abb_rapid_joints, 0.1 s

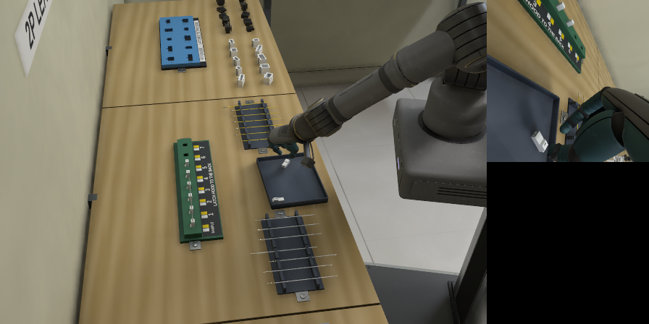R joints -79 50 -54 123 -17 18 65, 427 59 847, -13 -39 -91, 95 -32 1, 8, tips 12 24 104, 13 54 105, 6 36 62. Torso joints 567. Base. Camera 364 1084 1647, 12 -77 -63, -99 -16 0
MoveAbsJ [-78.8,50.2,-53.8,123.4,-16.7,18.5,65.3], vmax, fine, tool0;
g_MoveTo 8.2;
Set_thumb [12.4,24.4,104.4];
Set_index [12.9,54.0,105.2];
Set_middle [5.6,36.3,62.3];
Set_torso [566.7];
Set_base [0.0,0.0,0.0];

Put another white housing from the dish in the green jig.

MoveAbsJ [-77.1,60.4,-49.3,114.8,-17.2,29.6,65.5], vmax, fine, tool0;
g_MoveTo 8.5;
Set_thumb [12.4,24.1,104.4];
Set_index [12.8,54.2,105.2];
Set_middle [5.6,36.3,62.4];
Set_base [0.1,-0.1,0.0];
